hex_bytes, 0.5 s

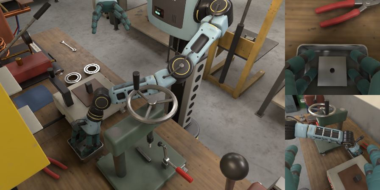R -120 402 771, 22 51 -83, -96 -5 -28, 112, tips 19 -66 131, 19 66 131, -19 66 131, -19 -66 131. L -237 751 463, -41 83 -38, -68 0 74, 57, tips 19 37 131, 19 -37 131, -19 -36 131, -19 36 131. Camera 1646, 0 71 70, 100 0 0

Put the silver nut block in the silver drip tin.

8008008008008008000008008008008008008008008008008008008008EC81266B8008008007B0800800800800800800800800800800800800
